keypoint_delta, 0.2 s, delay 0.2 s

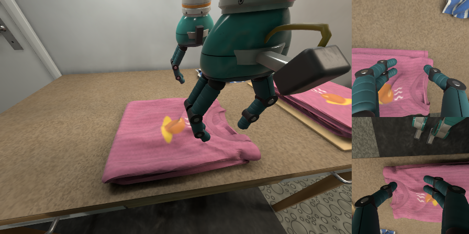R 82 140 144, 9 100 2, -99 9 -15, 55, tips 0 -37 146, 12 35 146, -12 35 146. L 53 135 363, 7 98 20, 99 -10 13, 56, tips 0 37 145, 12 -36 146, -12 -36 147. Base. Head 14 40. Camera 1055, 0 65 76, 100 0 0

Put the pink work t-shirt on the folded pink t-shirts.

R412501491512496499503501498t500500500i500501500m500500500 L413501497511500482503504481t500500500i500500500m500500500 B500500500
